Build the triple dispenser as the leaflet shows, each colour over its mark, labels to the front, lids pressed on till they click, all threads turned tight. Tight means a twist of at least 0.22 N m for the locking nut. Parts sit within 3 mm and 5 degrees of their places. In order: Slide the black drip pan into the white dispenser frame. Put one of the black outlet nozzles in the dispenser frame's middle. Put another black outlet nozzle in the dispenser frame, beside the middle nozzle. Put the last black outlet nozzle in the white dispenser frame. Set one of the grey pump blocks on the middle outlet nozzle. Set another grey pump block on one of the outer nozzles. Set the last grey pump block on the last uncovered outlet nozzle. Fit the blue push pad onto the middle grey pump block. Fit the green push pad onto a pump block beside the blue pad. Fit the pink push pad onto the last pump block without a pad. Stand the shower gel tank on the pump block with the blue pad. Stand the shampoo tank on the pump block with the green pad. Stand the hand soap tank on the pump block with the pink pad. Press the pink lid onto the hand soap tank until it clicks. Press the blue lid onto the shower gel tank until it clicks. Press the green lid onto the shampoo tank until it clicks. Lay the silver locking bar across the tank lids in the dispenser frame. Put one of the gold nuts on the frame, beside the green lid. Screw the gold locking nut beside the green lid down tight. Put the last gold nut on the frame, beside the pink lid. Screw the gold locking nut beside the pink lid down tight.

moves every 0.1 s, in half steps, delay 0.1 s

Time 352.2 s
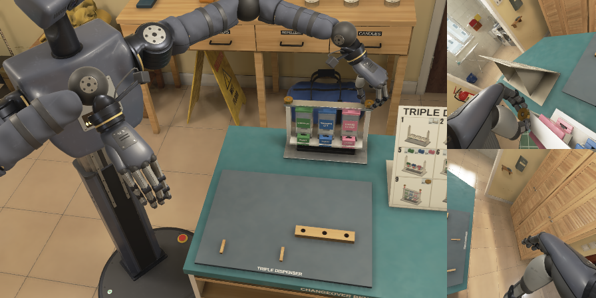C545 R440673402500600500564500424096t515488623i521606624m504606625r487607622l472604602e358643378 L581731519500600501425499566020t516470624i524436625m506435625r490457556l478458551e495672574

L504498502500570500500e532516451
L504498500498566500500
L504498500498562500500
L504500500500558502500t497490497
L504498498500542502500t499496499i500502499m500502499
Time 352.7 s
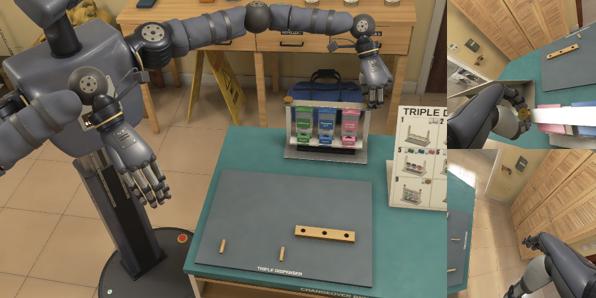C545 R440673402500600500565500424096t515488623i521606624m504606625r487607622l472604602e358643378 L581731519501600500478500597020t517470624i524436625m506435625r490457556l478458551e503677561

L502496498t500501500i499500500m500499500
Lt500502500i500498500m500498500
Lt499502500i500497500m500496500
Lt499502500i500497500
Lt499502500
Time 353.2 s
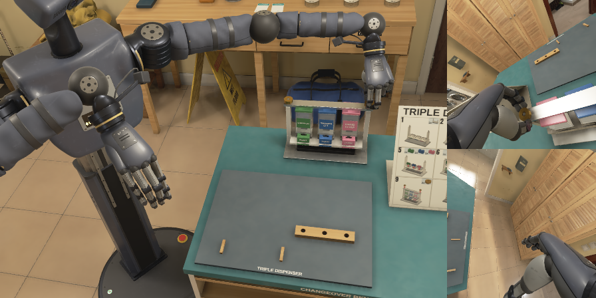C545 R440673402500600500565500424096t515488623i521606624m504606625r487607622l472604602e358643378 L581731519501600500496500600025t518473624i524434625m506433625r490457556l478458551e506678551

Lt499502500r500501501l500500501
Lt498502500i500499500m500499500r500502503l501502503
L500500500500494500500r500502503
L500500502500472500500r500502503l501502503
L498502502500450500500r500502503l500501502
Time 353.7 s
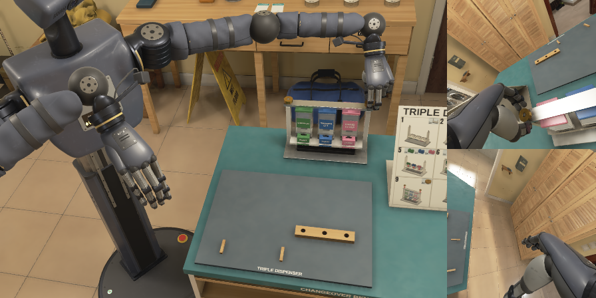C545 R440673402500600500564500424096t515488623i521606624m504606625r487607622l472604602e358643378 L581731519500600500494500600030t516475624i524431625m506431625r490459558l479460553e506678552

L496500500498442500500i500499500r500502503l500501502
L496498498498438500500r500500502
L498498498500432500500r500500502l500500502
L500500498500428500500r500500502
L498502498500426498500r500500502l501500502
